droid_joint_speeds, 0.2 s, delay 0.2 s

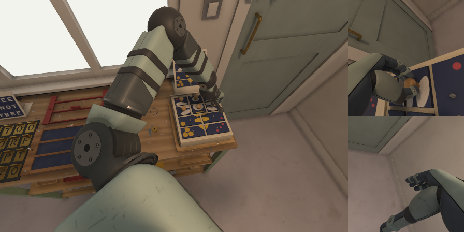R joints 153 -12 -60 123 -57 -9 -17, 429 -358 359, 0 0 -100, 100 0 0, 81, tips 13 -10 103, 18 89 104, 3 90 105, -11 90 102. L joints 116 23 20 100 18 20 -22, 560 234 100, 0 4 -100, -100 1 0, 14, tips 12 -26 104, 20 -50 104, 5 -54 104, -8 -36 46. Torso joints 797. Base. Head 47 58. Camera 99 49 716, 36 38 -85, 73 -69 0

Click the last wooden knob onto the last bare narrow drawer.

[0.01, 0.00, -0.01, 0.02, -0.01, 0.00, -0.02, 0.00, 0.000, 0.000, 0.000, 0.000, 0.000, 0.000, 0.000, 0.000, 0.000, 0.000, 0.000, 0.000, 0.02, 0.00, 0.00, 0.01, 0.00, 0.00, 0.00, 0.81, 0.000, 0.006, 0.000, 0.000, 0.000, 0.000, 0.000, -0.006, 0.000, 0.000, 0.000, 0.000, 0.001, 0.000, 0.000, 0.00, 0.00, 0.00]
